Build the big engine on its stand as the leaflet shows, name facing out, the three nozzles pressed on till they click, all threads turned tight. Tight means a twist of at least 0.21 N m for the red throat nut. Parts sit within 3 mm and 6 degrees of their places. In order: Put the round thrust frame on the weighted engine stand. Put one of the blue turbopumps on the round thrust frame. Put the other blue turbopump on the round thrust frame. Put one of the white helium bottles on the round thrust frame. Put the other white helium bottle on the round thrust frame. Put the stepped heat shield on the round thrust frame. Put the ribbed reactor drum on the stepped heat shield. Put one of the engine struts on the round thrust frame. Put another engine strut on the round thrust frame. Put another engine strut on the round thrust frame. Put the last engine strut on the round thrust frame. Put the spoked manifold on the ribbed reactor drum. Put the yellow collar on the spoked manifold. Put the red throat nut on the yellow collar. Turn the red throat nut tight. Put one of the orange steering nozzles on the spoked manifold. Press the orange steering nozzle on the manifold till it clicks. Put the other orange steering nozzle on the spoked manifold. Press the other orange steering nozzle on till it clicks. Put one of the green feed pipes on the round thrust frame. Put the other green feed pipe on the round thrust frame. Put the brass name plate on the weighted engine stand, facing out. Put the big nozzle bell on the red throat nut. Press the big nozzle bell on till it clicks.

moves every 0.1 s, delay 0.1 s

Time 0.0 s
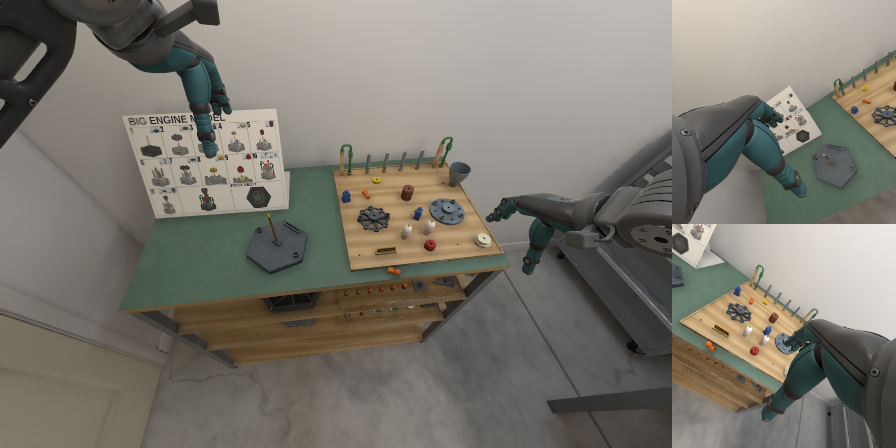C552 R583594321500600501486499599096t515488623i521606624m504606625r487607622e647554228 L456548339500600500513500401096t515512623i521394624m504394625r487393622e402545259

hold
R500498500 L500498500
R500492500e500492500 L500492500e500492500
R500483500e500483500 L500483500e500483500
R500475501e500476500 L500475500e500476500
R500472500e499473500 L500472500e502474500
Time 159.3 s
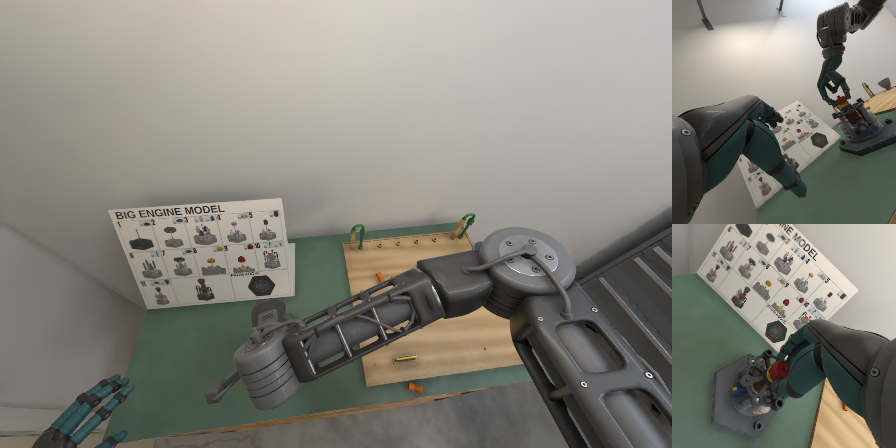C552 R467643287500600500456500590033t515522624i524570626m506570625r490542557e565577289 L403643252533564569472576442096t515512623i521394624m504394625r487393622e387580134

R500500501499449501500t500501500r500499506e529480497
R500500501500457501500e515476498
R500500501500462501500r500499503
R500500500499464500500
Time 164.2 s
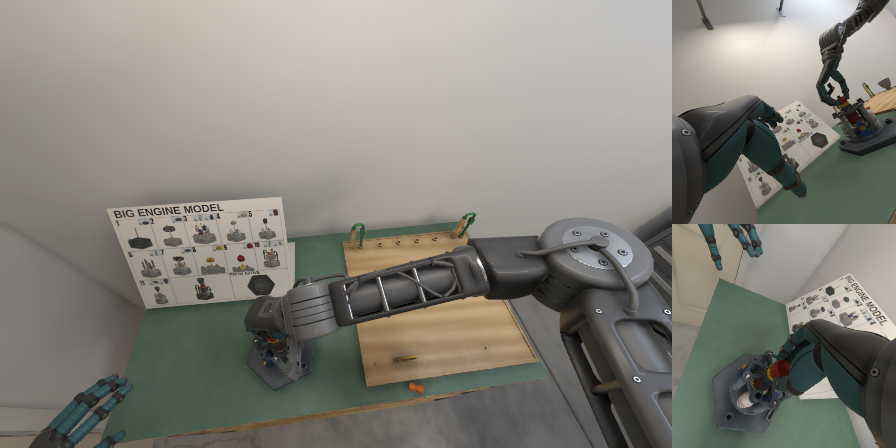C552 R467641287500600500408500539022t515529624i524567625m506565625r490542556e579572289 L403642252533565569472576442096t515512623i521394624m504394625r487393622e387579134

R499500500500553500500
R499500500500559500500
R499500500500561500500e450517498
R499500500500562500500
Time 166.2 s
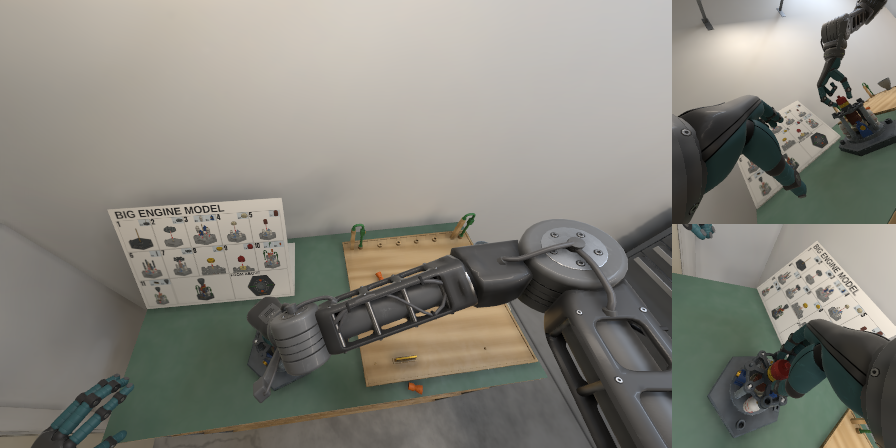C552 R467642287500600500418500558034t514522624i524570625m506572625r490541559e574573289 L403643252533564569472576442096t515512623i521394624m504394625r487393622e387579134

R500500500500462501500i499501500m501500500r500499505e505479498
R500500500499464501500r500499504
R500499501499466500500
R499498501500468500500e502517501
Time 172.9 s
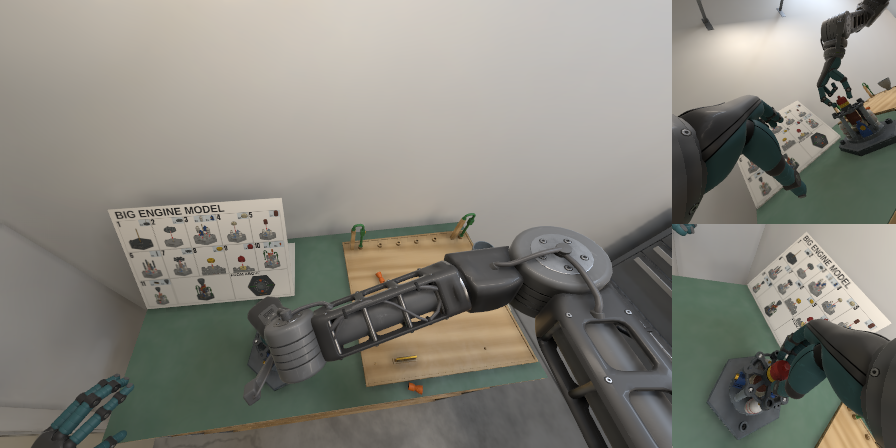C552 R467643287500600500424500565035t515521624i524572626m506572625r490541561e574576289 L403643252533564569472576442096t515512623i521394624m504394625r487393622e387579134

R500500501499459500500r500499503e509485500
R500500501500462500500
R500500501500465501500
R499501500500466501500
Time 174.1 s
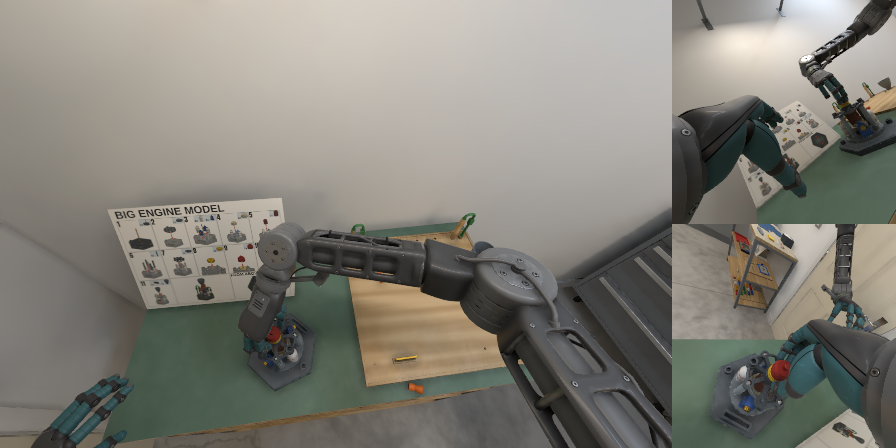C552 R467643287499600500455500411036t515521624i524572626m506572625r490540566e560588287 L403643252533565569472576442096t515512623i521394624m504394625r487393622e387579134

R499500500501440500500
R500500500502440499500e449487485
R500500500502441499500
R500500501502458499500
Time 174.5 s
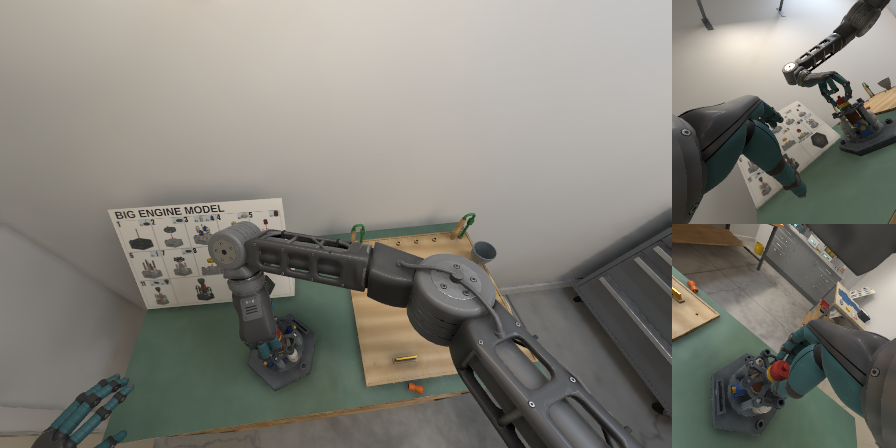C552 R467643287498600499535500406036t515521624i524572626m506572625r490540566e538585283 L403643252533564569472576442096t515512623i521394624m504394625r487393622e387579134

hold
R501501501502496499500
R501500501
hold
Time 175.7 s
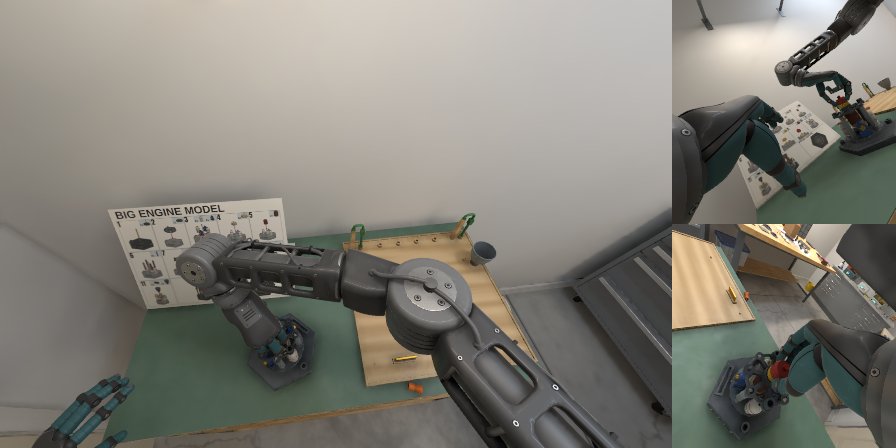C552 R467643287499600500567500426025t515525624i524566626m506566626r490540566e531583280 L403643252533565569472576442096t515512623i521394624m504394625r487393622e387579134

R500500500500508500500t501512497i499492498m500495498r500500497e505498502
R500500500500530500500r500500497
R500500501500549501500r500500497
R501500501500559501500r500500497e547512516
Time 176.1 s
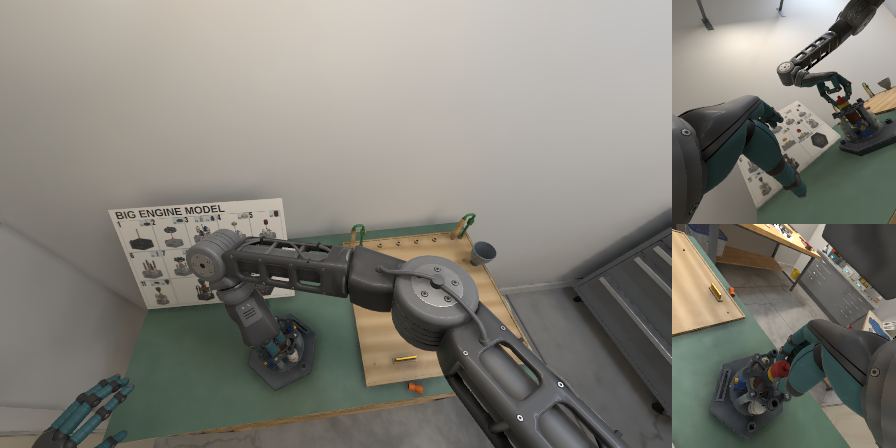C552 R467643287499600500546501411023t515527624i524565625m507566625r490540562e533583281 L403643252533565569472576442096t515512623i521394624m504394625r487393622e387579134

R500500501500561500500t502513497i498492498m499495499r500501497
R500500501499561500500i498491498r500501497e557506512
R500500501499561501500m500494498
R501500501500561501500r500501498
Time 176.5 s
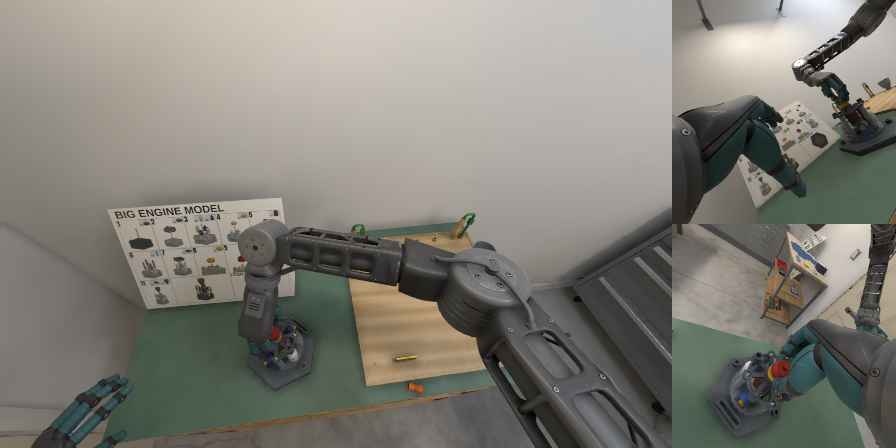C552 R467643287500600500466500406023t515527624i524566626m506565625r490541558e553587287 L403643252533564569472576442096t515512623i521394624m504394625r487393622e387579134

R501500500500558501500e552493502
R500500500500551501500e541482501
R501500501500545500500r500501499e529475501
R501500501500541500500
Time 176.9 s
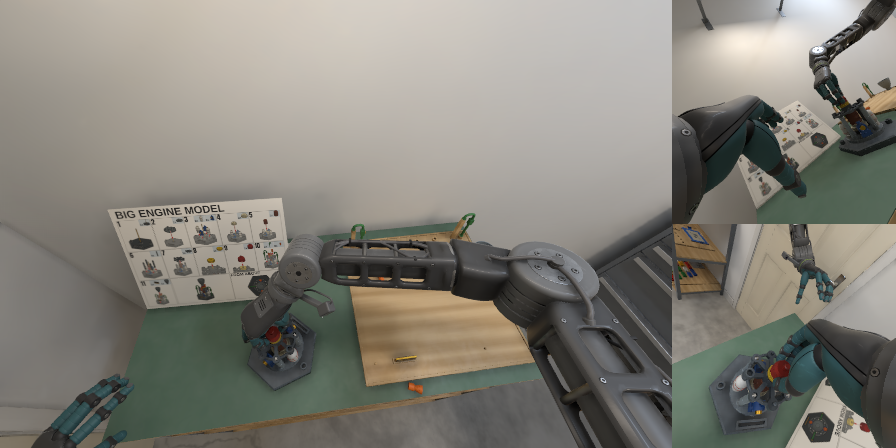C552 R467643288499600500410499456023t514527624i524565626m506565625r490542556e574585288 L403643252533564569472576442096t515512623i521394624m504394625r487393622e387579134

R501500501500538500500e512472501
R501500500500536500500e505472501
R501500500500535500500
R501501500500536500500
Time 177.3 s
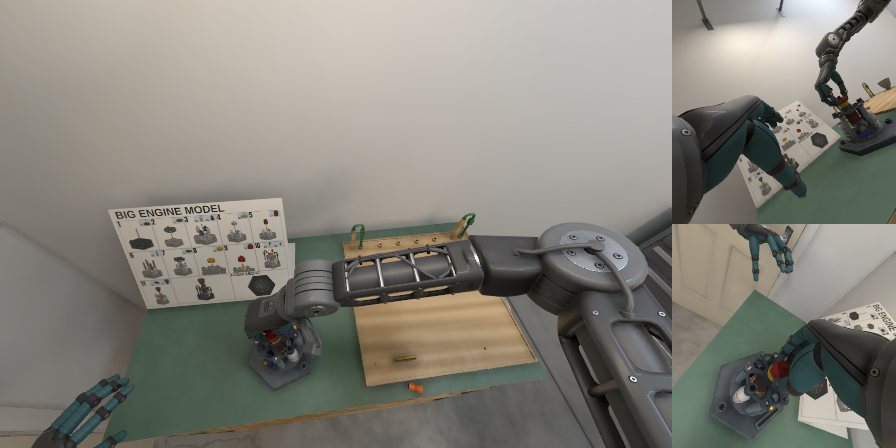C552 R467643287499600500400499506023t514527624i524566626m506565625r490543556e579574289 L403643252533564569472576442096t515512623i521394624m504394625r487393622e387579134

R501501500500539500500
R500500500500542500500e487511501
R500500500500548500500
R500500500500555499500t503513496e464514502
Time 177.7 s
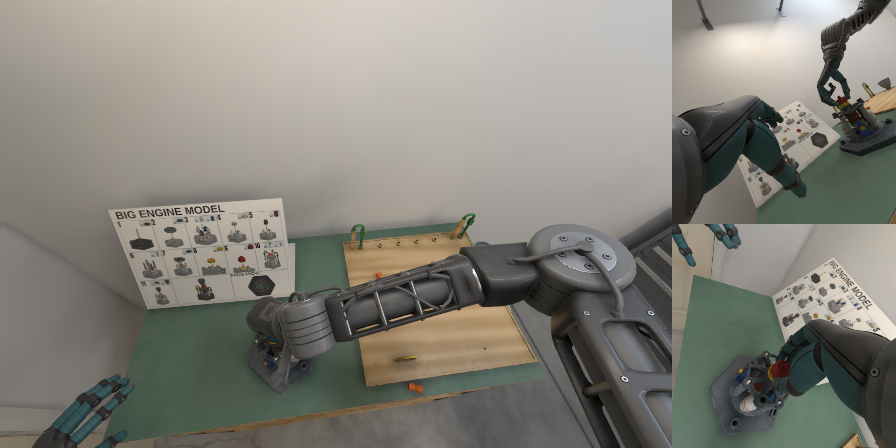C552 R467643287499600500418499557023t514528624i524566626m506566625r490543556e577575289 L403643252533565569472576442096t515512623i521394624m504394625r487393622e387579134

R500500500500560499500
R500500500500561500500e447516497
R500500500500561500500
R500500499500559499500e447514490
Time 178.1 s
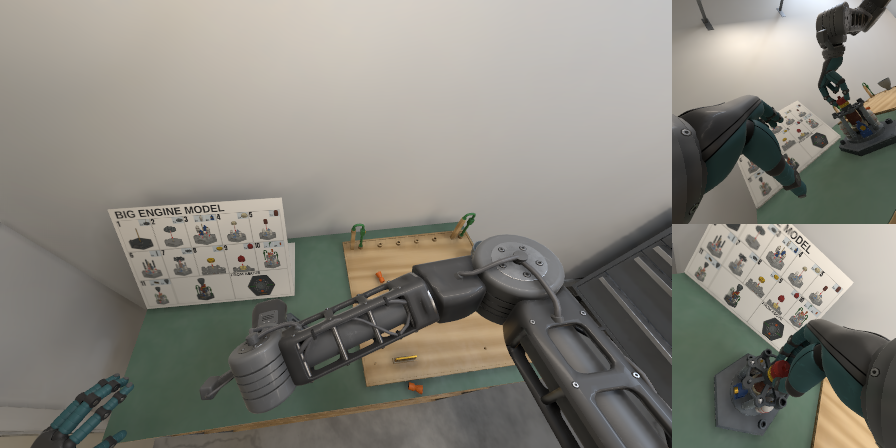C552 R467643287499600499474500597023t515527624i524565626m506565625r490543556e562581289 L403643252533564569472576442096t515512623i521394624m504394625r487393622e387579134

R500500499500540499500
R500500499500518499500
hold
hold
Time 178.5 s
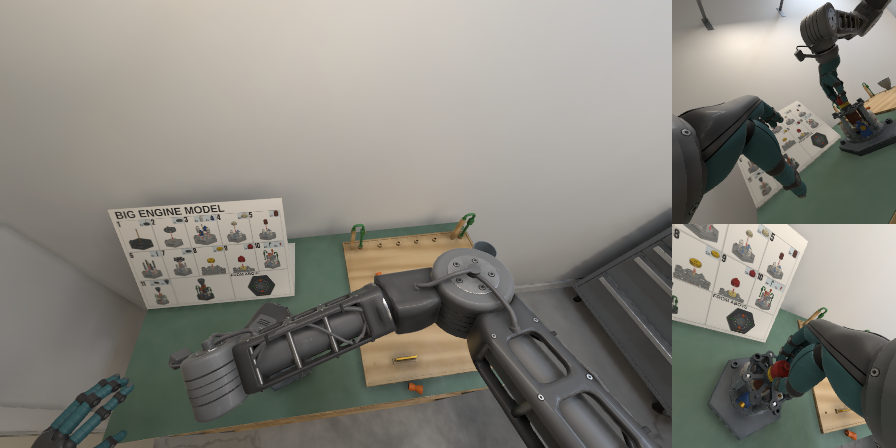C552 R467643287499600500531500595023t515527624i524565626m506565625r490543556e548586286 L403643252533564569472576442096t515512623i521394624m504394625r487393622e387579134

R500500500500496500500t502511498i499493498m500496499
R500500500500490500500t501504499i500497499m500499499
R500500501500472500500t500499500i500501500m500501500e522485507
R500500501500453500500t499497500i500503500m500503500
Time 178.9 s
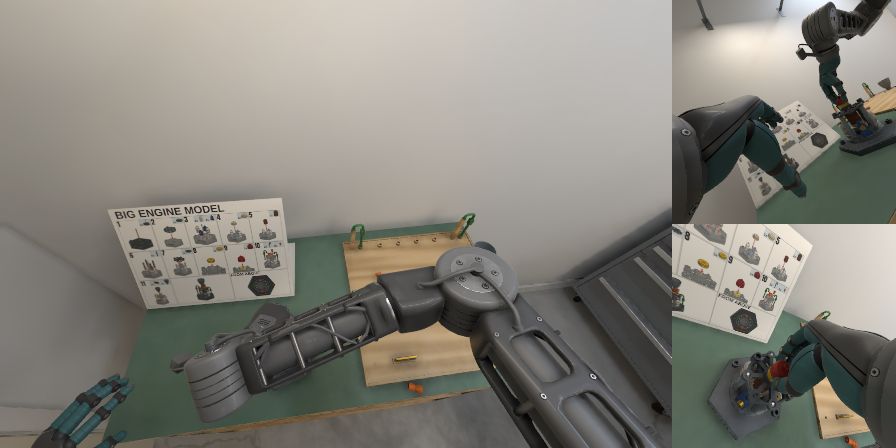C552 R467643287499600500522500598024t516526624i524566626m506565625r490543556e549585286 L403643252533564569472576442096t515512623i521394624m504394625r487393622e387579134

R501500501500441500500t500495500i500505500m500505500e552477509
R501500500500438500500i500504500
R500500500500439500500t500499500i500505500r500499502e549485501
R500500500500441500500i500503499r500499505
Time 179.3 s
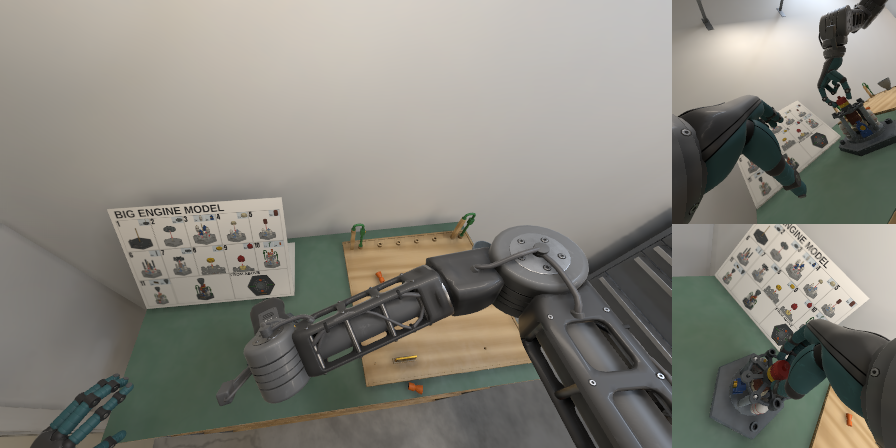C552 R467642287500600500445500584034t515522624i524571626m506570625r490543556e566577289 L403643252533564569472576442096t515512623i521394624m504394625r487393622e387579134

R500500500499449500500i500501499m500501500r500497506e527478498 Le500500500
R501500501499458501500r500498506e513476498
R500499501499463501500r500499505
R500500501499465501500t500499500
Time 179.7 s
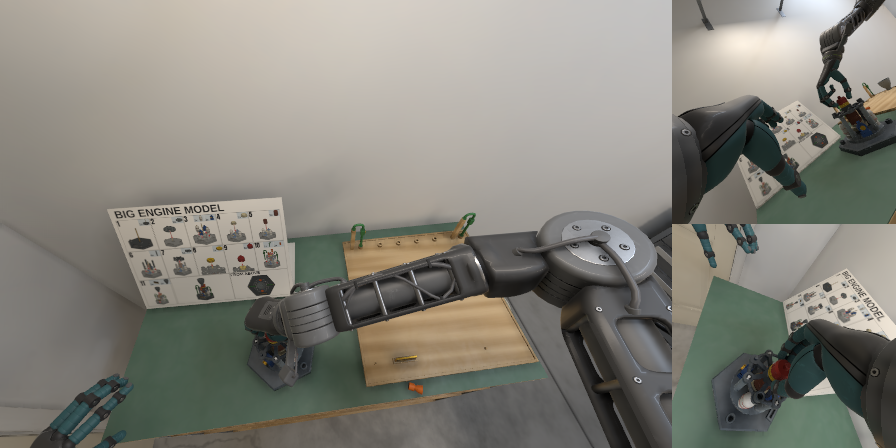C552 R467642287500600500405500532034t516522624i524572625m506571625r490540563e577569289 L403643252533564569472576442096t515512623i521394624m504394625r487393622e387579134

R499499501500466501500r500500502
R499500501500467500500
R499500499500467500500e500536500
R499500499500463500500e494554498
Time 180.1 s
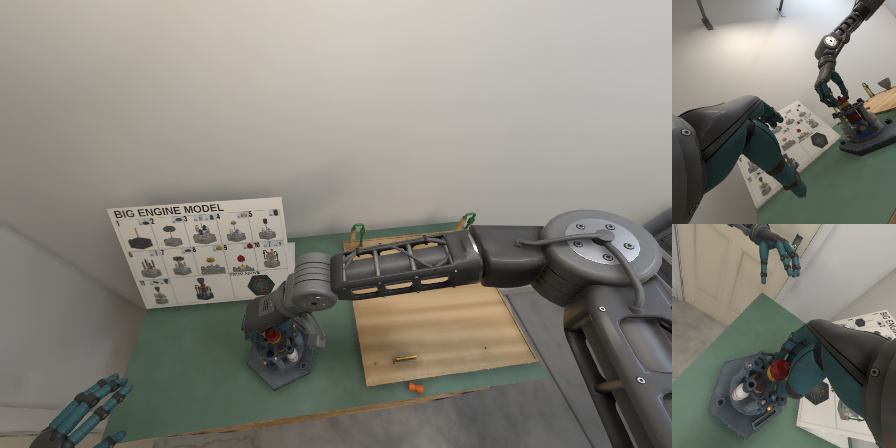C552 R467642288499600500401499486035t515522624i524572625m506572625r490540566e577568289 L403642252533565569472576442096t515512623i521394624m504394625r487393622e387579134

R500501500500457500500e484554496
R500501500500451500500
R499500500501445500500
R499499500501441500500
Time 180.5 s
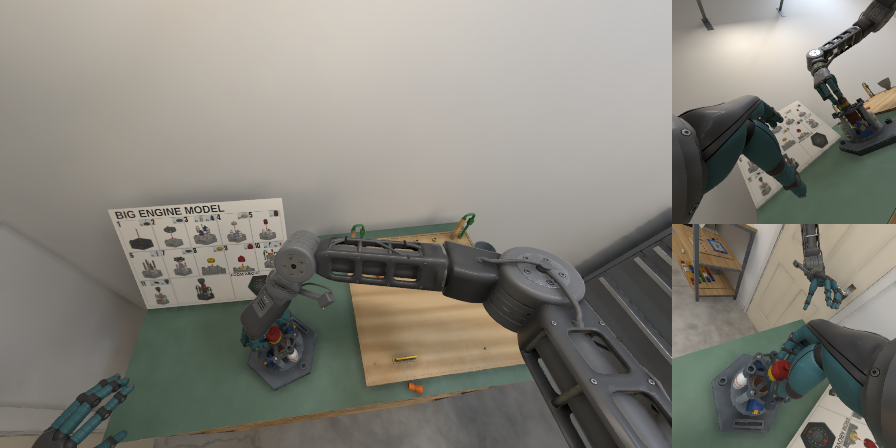C552 R467643288500600500421499439035t515522624i524572625m506572625r490540566e571588288 L403643252533564569472576442096t515512623i521394624m504394625r487393622e387579134

R499500500501438500500e441496495
R499500500500443500500
R500499500501464499500
R500500500501486499500
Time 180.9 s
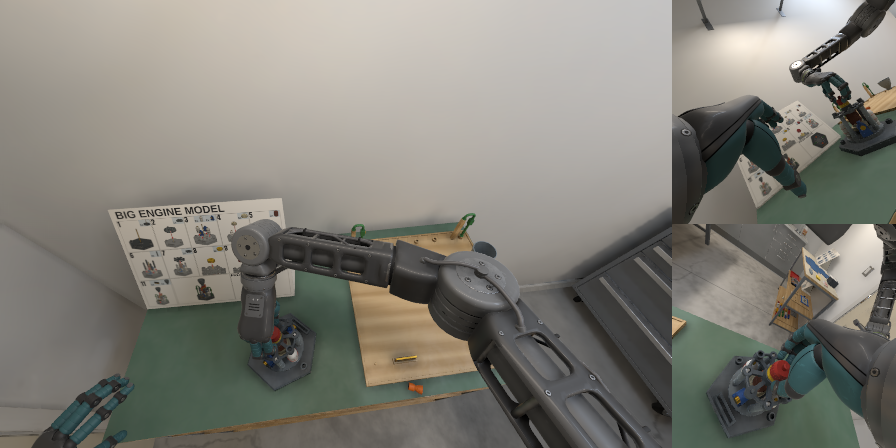C552 R466643287498600499497499400035t515522624i524572625m506572625r490540566e550588286 L403643252533564569472576442096t515512623i521394624m504394625r487393622e387579134

hold
hold
hold
hold
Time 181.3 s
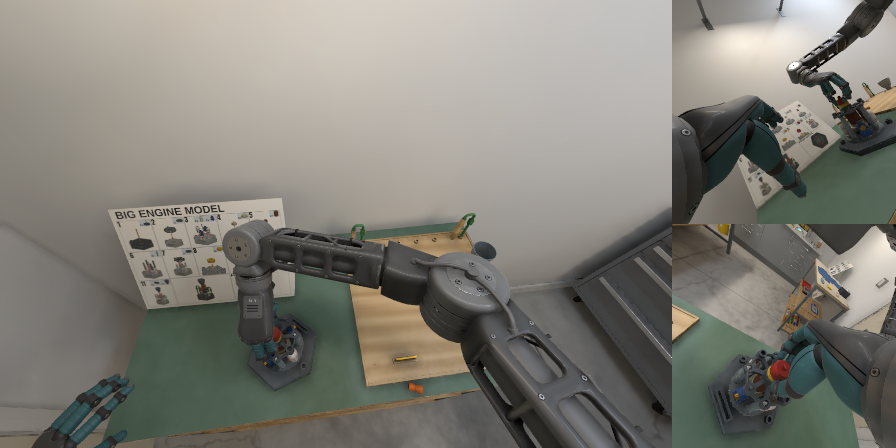C552 R466643287499600500502500400035t515522624i524572625m506572625r490540566e546587285 L403643252533564569472576442096t515512623i521394624m504394625r487393622e387579134

Rt500504500i500496500m500496500
hold
Rt500504500m500496500
Rt499504500i500496500m500496500
Rm500496500
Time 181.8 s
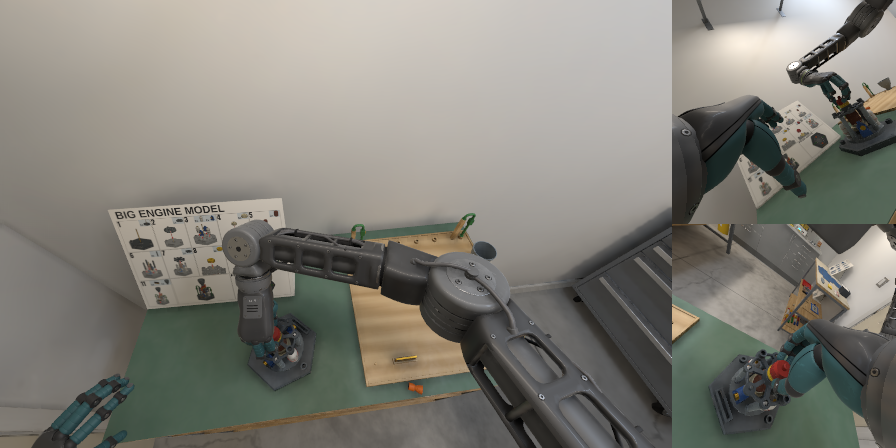C552 R467643287499600500502500400028t516525624i524569625m506568625r490540566e546587285 L403643252533564569472576442096t515512623i521394624m504394625r487393622e387579134

Rt500499500i499496500m500496500
Rt500506499i499498500m500498500
Rt502518495i499494498m500494497r500501498
Rt503528490i498489496m499489495r500500497
Rt503528490i498487496m499487495r500500497
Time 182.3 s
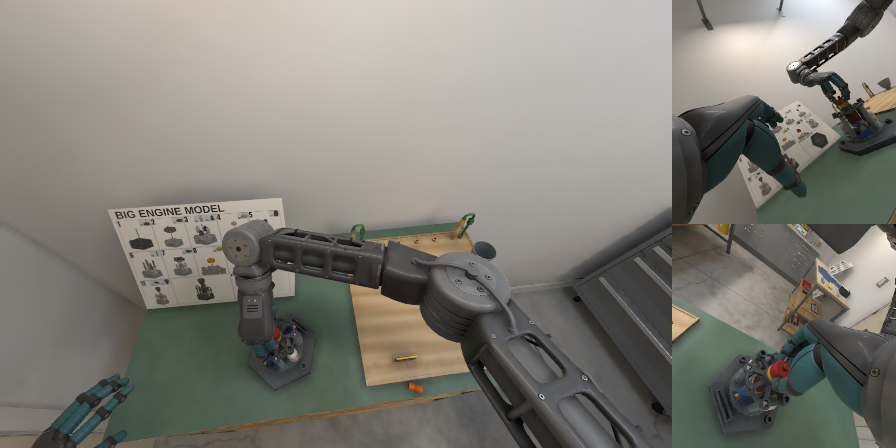C552 R467643287499600500502500400023t515527624i524566625m506565625r490540565e546587285 L403643252533564569472576442096t515512623i521394624m504394625r487393622e387579134

R500500500500504500500t503528490i498486496m499486495r500500497
R501500500500522500500r500500497e522501505
R501500500500540500500r500500497
R501500500500551500500r500501497
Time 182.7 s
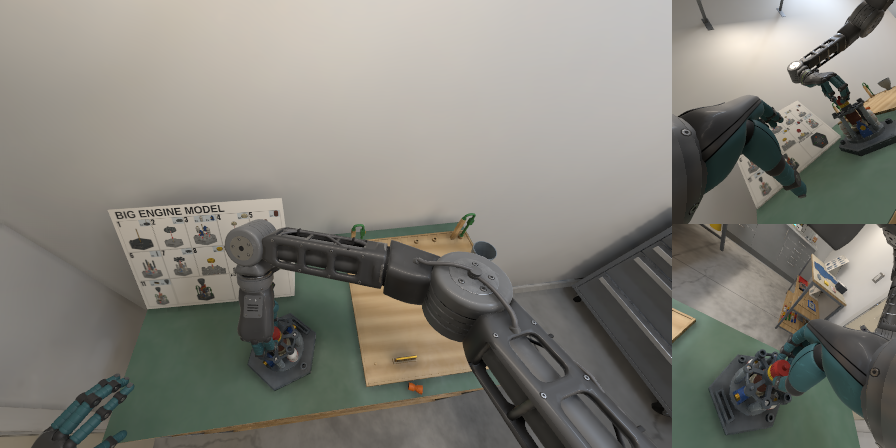C552 R467643287499600500491500400021t515529624i524566625m506564625r490540561e549588286 L403643252533565569472576442096t515512623i521394624m504394625r487393622e387579134

R501500500500553501500e553502504
R501500500500554501500
R501500500499552501500t503528489m500487494r500501498e543489501
R500500500499548500500
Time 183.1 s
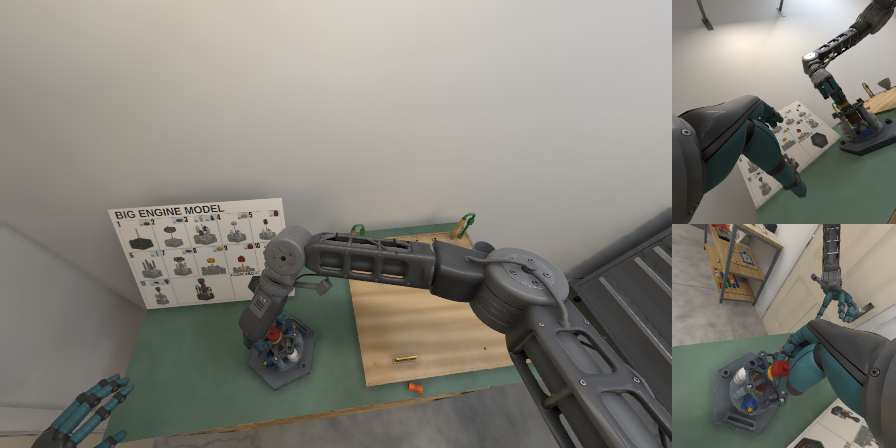C552 R467643288499600501428500431021t515529624i524566625m505565625r490541558e569588288 L403643252533564569472576442096t515512623i521394624m504394625r487393622e387579134

R500500500500544500500
R500500500500533501500t503527490r500501499
R500500500499517501500
hold
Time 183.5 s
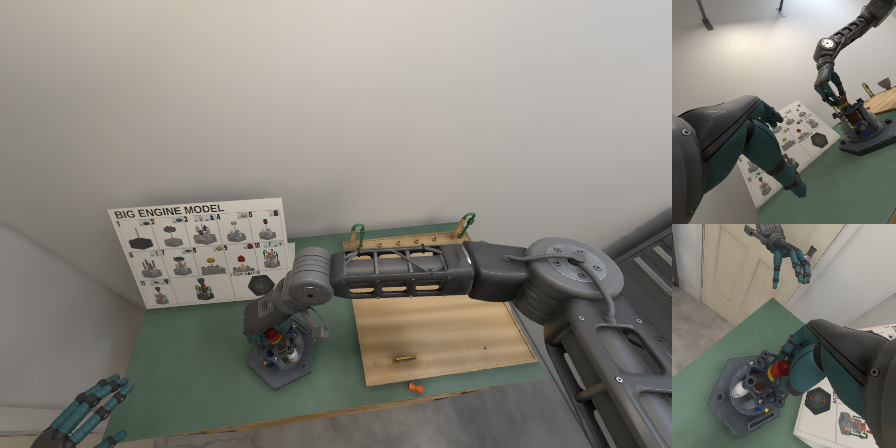C552 R467642288499600501402499483021t514529624i524565625m506565625r490542556e579581288 L403643252533564569472576442096t515512623i521394624m504394625r487393622e387579134

hold
R500500500500515500500e503502499
R500500500500530500500e507517496
R500500500500540500500e504524495
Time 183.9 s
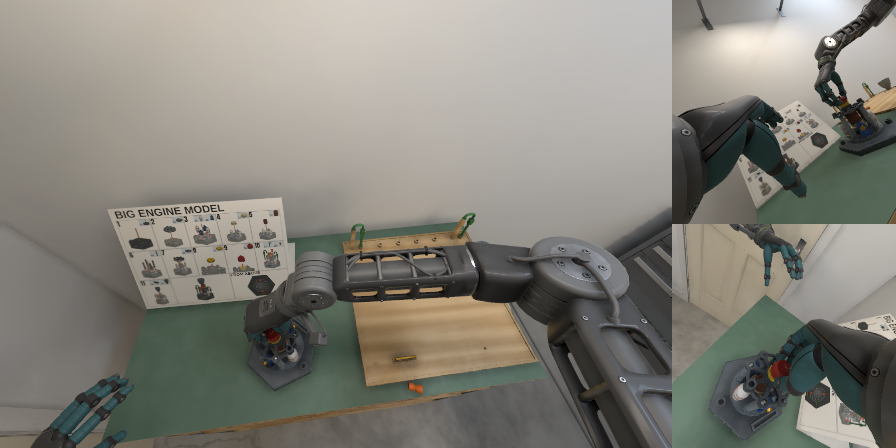C552 R467642287499600500400499493021t513529624i524565625m506565625r490543556e580581288 L403643252533564569472576442096t515512623i521394624m504394625r487393622e387579134

R500500500500543500500t506527490m500485494
R499499500501534500500
R499499501501518500500
R500499501500505500500
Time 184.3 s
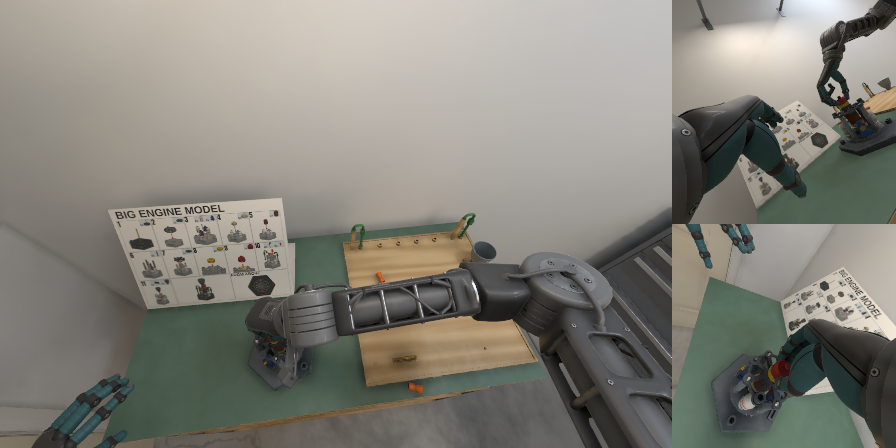C552 R467643287499600500410499544021t512529624i524565625m507566625r490543556e580589286 L403643252533565569472576442096t515512623i521394624m504394625r487393622e387579134

Rt508527490
hold
hold
hold
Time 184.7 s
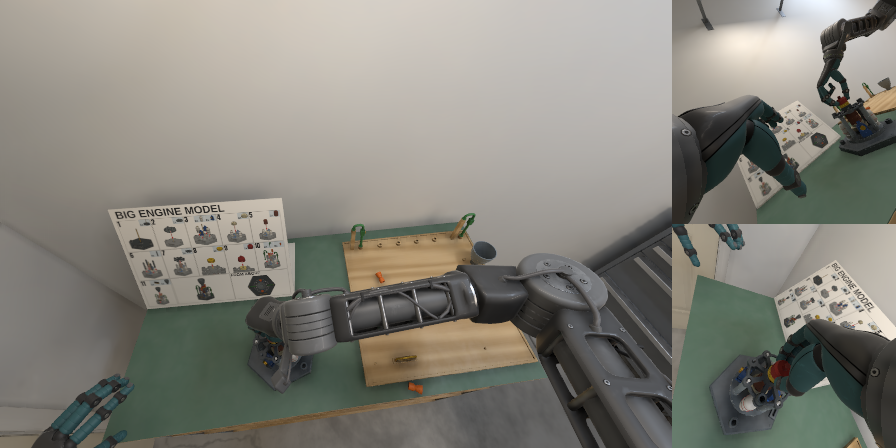C552 R467643287499600500412499548021t513529624i524565625m507565625r490543556e580590286 L403643252533564569472576442096t515512623i521394624m504394625r487393622e387579134

hold
hold
R500499500500518500500
R500499500500535500500t508528489m498485493
R499499500500545500500
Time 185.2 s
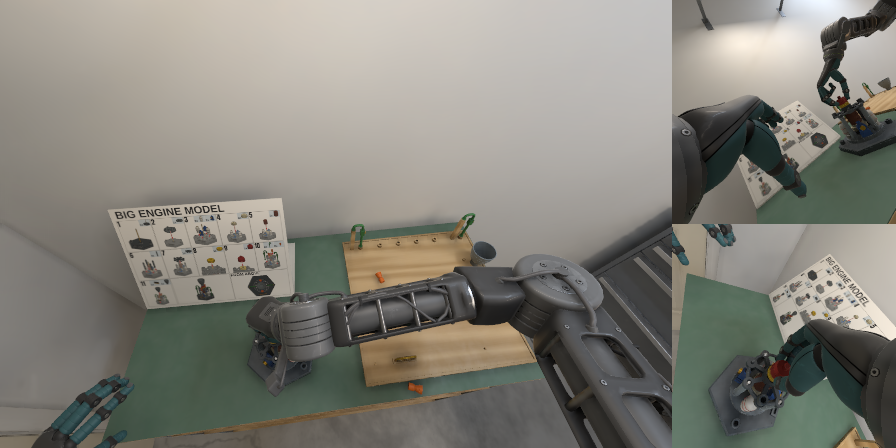C552 R467643287499600500420499560021t514529624i524565625m507565625r490543556e579590286 L403643252533564569472576442096t515512623i521394624m504394625r487393622e387579134

R499499500500543500500e467511500
R499499500500529500500
hold
Rt511528489
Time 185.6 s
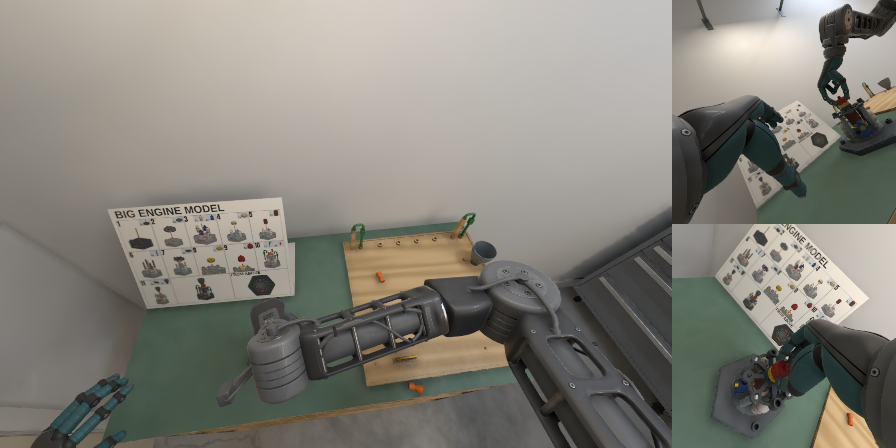C552 R467642287499600500456500590020t512529624i524565625m505565625r490543556e568595286 L403643252533565569472576442096t515512623i521394624m504394625r487393622e387579134

hold
hold
R500499501500508500500
R500499501500515500500
R500499501500518500500t512528489i497486495m500487494
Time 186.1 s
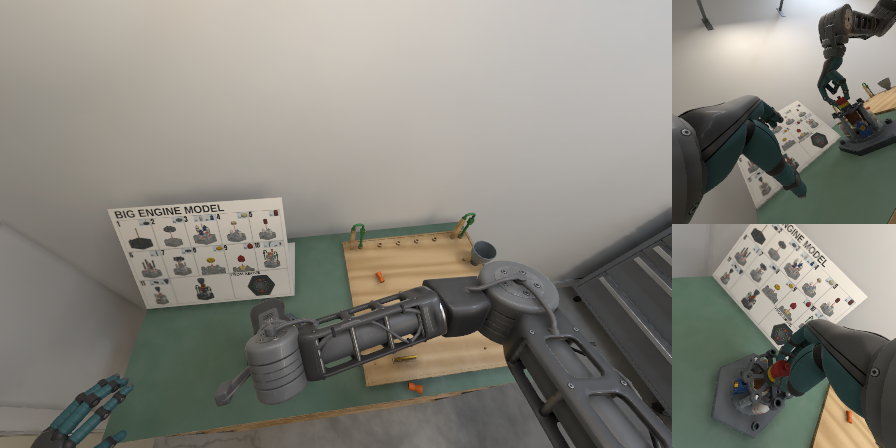C552 R467643287499600500459500591020t512529624i525565625m505564625r490543556e567595286 L403643252533564569472576442096t515512623i521394624m504394625r487393622e387579134

R500499501500517500500
R500499501501512500500
hold
hold
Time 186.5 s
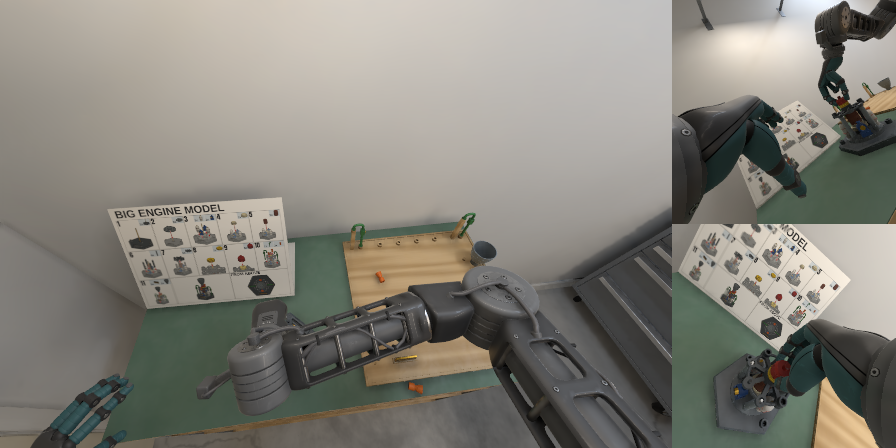C552 R467643287499600500479500598020t512529624i525565625m505564624r490543556e562598285 L403643252533565569472576442096t515512623i521394624m504394625r487393622e387579134

R500499501500509499500
R500499500500515499500e485502498
R499499500500513500500
Rt514528489
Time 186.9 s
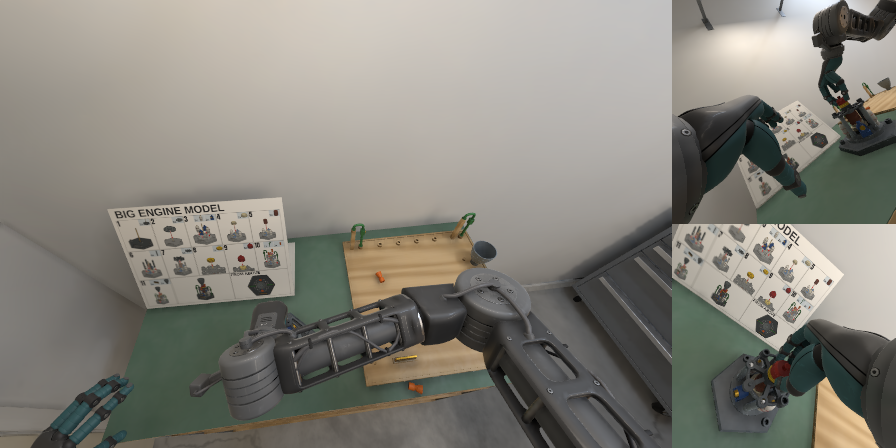C552 R467643287500600500489500599020t512529624i525565625m505564624r490543556e559598284 L403643252533565569472576442096t515512623i521394624m504394625r487393622e387579134

R500499501
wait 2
Rt510521492i497488496m501488496
Rt508513498i497499501m500484489r500500501
Rt505492503i496519503m500476472r500499503
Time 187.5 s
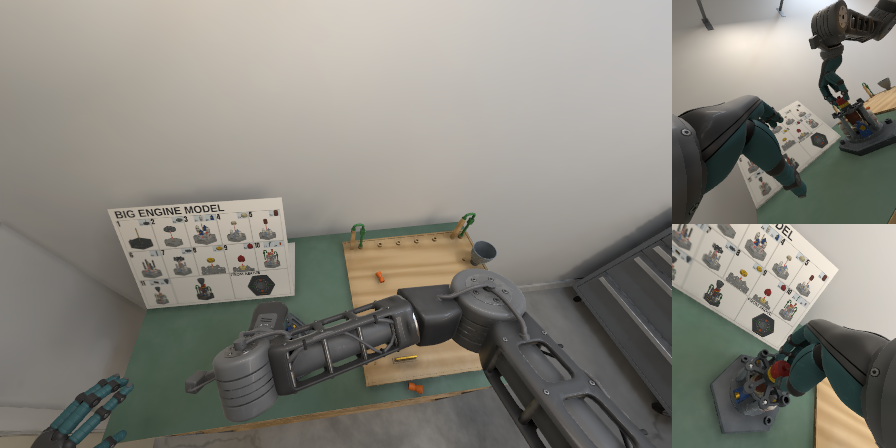C552 R467643287499600500493500600021t512529624i525565625m506564624r490543556e558598284 L403643252533564569472576442096t515512623i521394624m504394625r487393622e387579134

Rt504472502i494532501m500479461r500499505
Rt500466499i495533498m501485459r500500507
Rt500474497i495519497m501499476r500499506
Rt500484497i497510497m501500489r500499505
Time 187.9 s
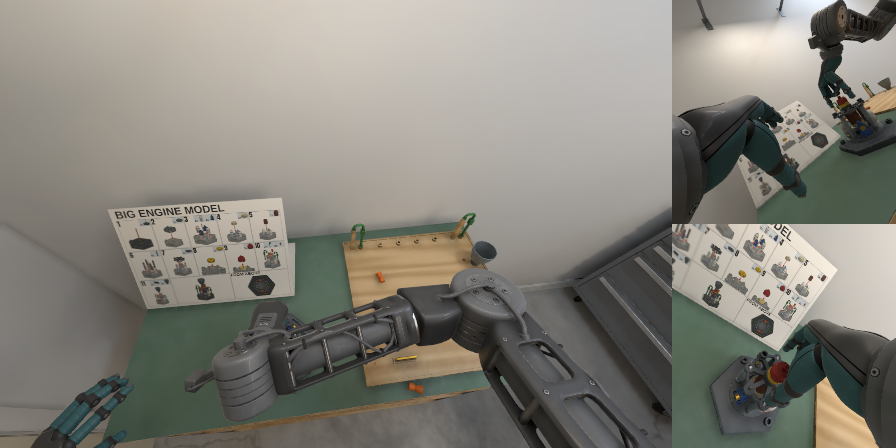C552 R467642287499600500494500600058t515498626i518599626m505544582r490542562e558598284 L403643252533565569472576442096t515512623i521394624m504394625r487393622e387579134

Ri498505498r500498503
hold
Rm500500499
R500499500t500511501i500488501
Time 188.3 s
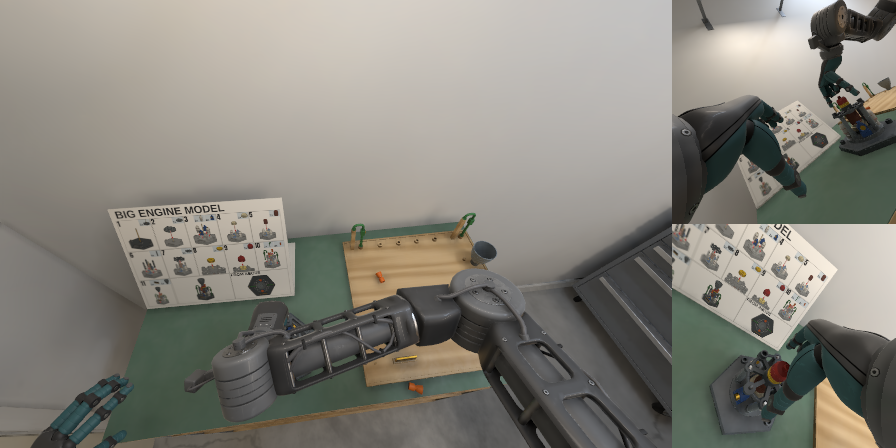C552 R467642287499600500494500600070t515488623i516603625m506543575r490540566e558598284 L403643252533565569472576442096t515512623i521394624m504394625r487393622e387579134

R500496501t500516502
R501494502t500514501i500489500
R504495503500501500500t499511500i499491499
R509498507500504499500t499510500i499489500
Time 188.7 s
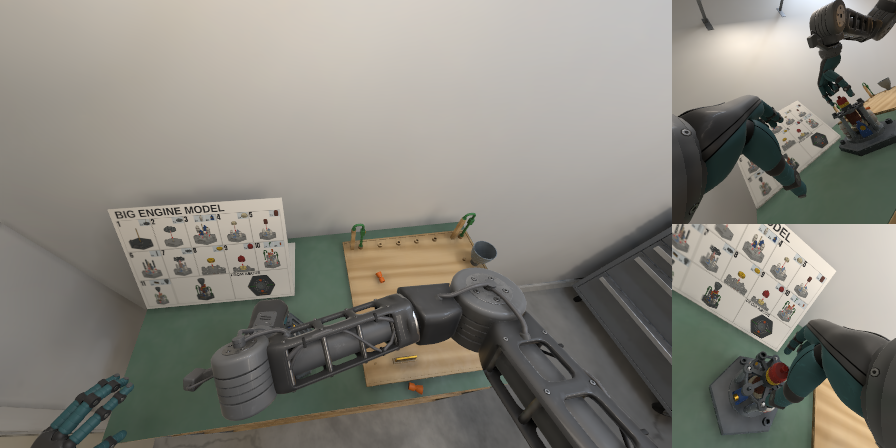C552 R467641288499600500494500600048t515504625i516589626m506543574r490540566e558598284 L403643252533564569472576442096t515512623i521394624m504394625r487393622e387579134

R516500512500509497500t500511500i500488500
R524502518499513495500t500510500i500488500e508492503
R530503522499516494500t500509500i500495500e509482506
R532503525499518494500t500503500i500498500e510474508
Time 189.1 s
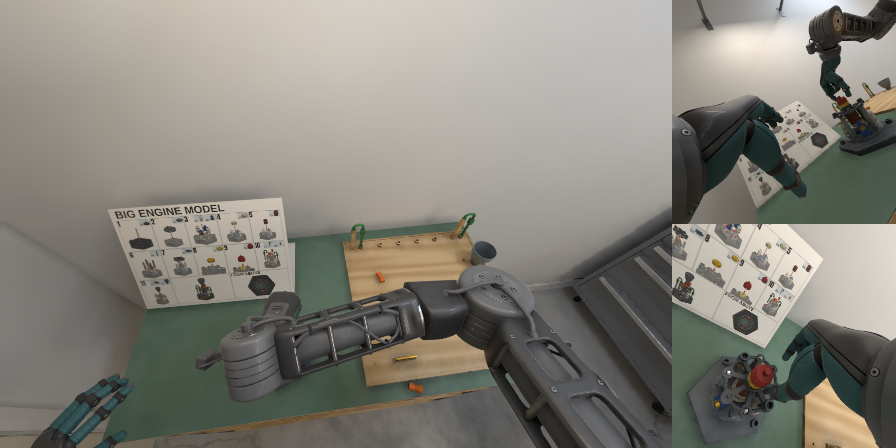C552 R473641292503600500505500600030t515515625i515576626m506543574r490540566e560597285 L403643252533565569472576442096t515512623i521394624m504394625r487393622e387579134

R533504526499518494500t501505499i501491499m500500499r500500499e511471508
R533507526498518494500t500503500i500497500m499500500e508474506
R533511526498518493500t501510498i501490498m500500499e509475505
R533514525498518494500t500501500i500502500m500500501e505480503
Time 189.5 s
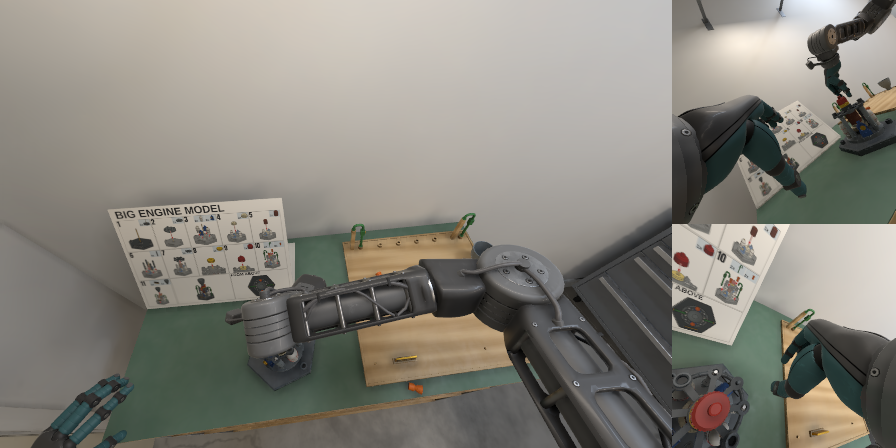C552 R488644303511599495532501595019t515522624i516569625m506543574r490540566e565587288 L403643252533564569472576442096t515512623i521394624m504394625r487393622e387579134

R533516525497518494500r500500501e505485502
R534518526497518494500i499505501e505490501
R533519526497518494500e502493501
R533517526496518495500e502492501
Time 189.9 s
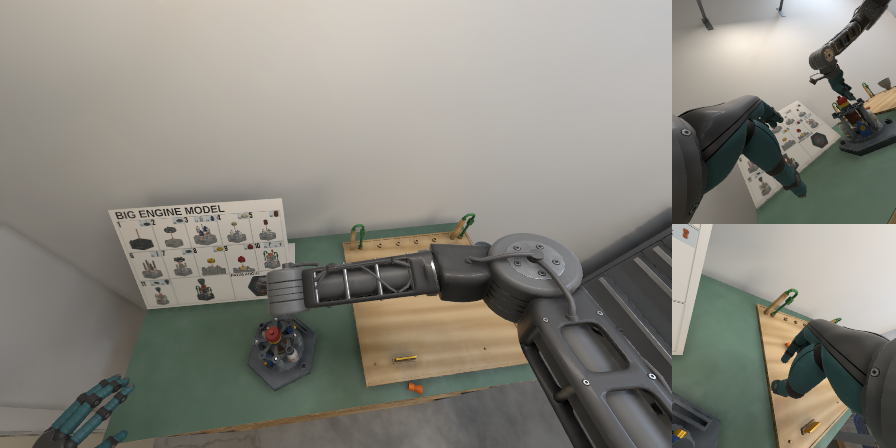C552 R502651313518598488555500584019t515523624i515571625m506543575r490540566e567581289 L403643252533564569472576442096t515512623i521394624m504394625r487393622e387579134

R533517526496518495500e502498500
R534517526496518495500e503504499
R533519525495518496500e501511499
R533519526495518496500e501513498
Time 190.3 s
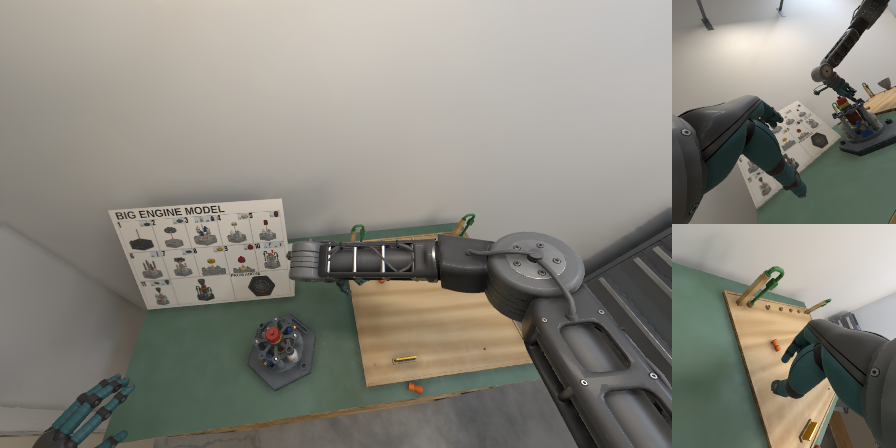C552 R515658323520595477574501567020t515522624i515571625m506543575r490540566e568580289 L403644252533564569472576442096t515512623i521394624m504394625r487393622e387579134

R534518526495518496500e498514498
R533518525495517496500e495514497
R531517524496516497500e492514497
R525515519496513498500e490513497
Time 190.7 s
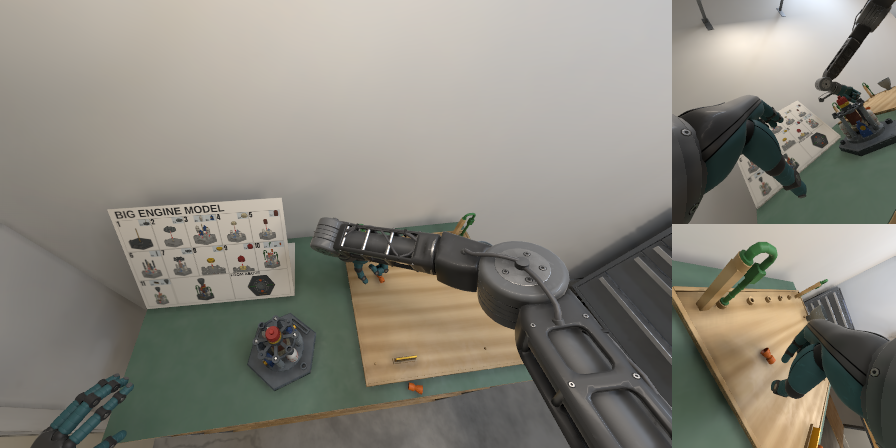C552 R529665333517592466588501547020t515522624i515571625m506543575r490540566e567585288 L403643252533565569472576442096t515512623i521394624m504394625r487393622e387579134

R517512513498509499500
R508507506499504499500
R503503502
hold
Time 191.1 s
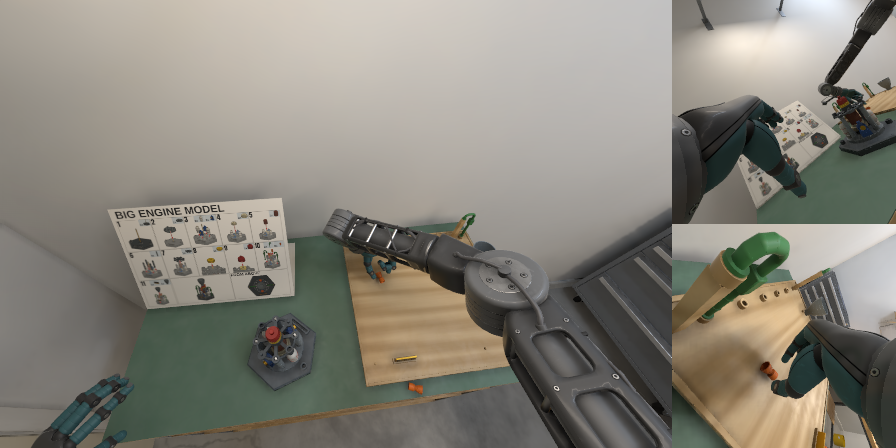C552 R535669338515591461593501537020t515522624i515571625m506543575r490540566e563589287 L403643252533564569472576442096t515512623i521394624m504394625r487393622e387579134

hold
hold
R500509501501500500500t500505500i500495500
R500516501502500500500
R499518500t500505500i500495500
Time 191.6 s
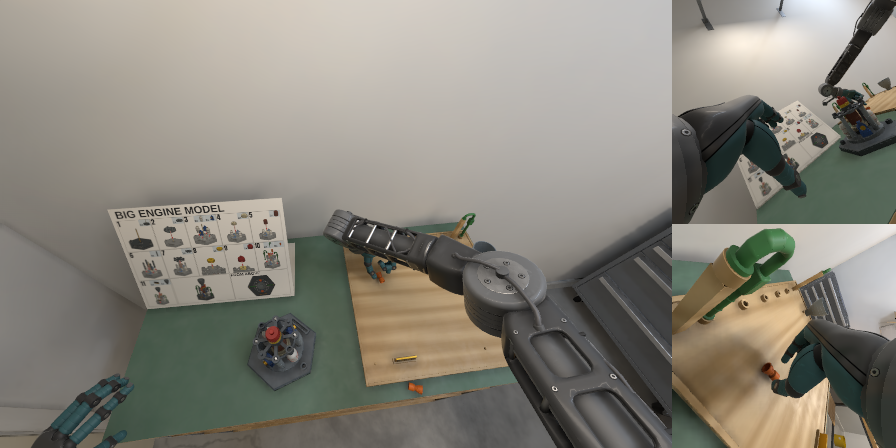C552 R535671338515591462593500537016t515525624i515569626m506543575r490540566e563590287 L403643252533564569472576442096t515512623i521394624m504394625r487393622e387579134

R499512500t500504500i500495500
R500506500t500504500i500495500
Rt500504500i500494500
Rt500504500i500494500
